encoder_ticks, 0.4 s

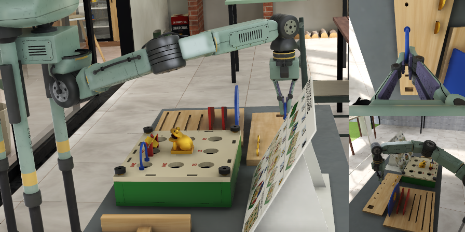R joints 26 109 -96 62 -71 94 125, 861 60 105, 0 0 -100, -100 -1 0, 5. Torso joints 564. Base. Camera 876 -1640 611, -20 94 -29, 98 18 -7
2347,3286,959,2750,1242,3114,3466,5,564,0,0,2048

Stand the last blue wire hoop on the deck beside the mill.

2503,3326,1027,2963,1273,3113,3535,0,564,0,0,2048
